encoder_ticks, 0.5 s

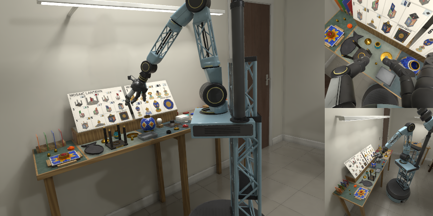R joints -12 1 -24 137 6 5 87, 605 -115 273, 59 -12 -80, -25 -97 -4, 35, tips 0 -38 176, 30 125 157, 0 20 178, -30 125 157. Torso joints 521. Base. Camera 64 1252 502, 23 -95 -20, -97 -21 -9
1911,2060,1773,3611,2118,2101,3042,35,0,-38,176,30,125,157,0,20,178,-30,125,157,521,0,0,2048

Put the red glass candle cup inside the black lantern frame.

2117,2076,1819,3621,2295,2083,2899,12,0,-24,175,30,124,157,0,10,176,-30,124,157,521,0,0,2048
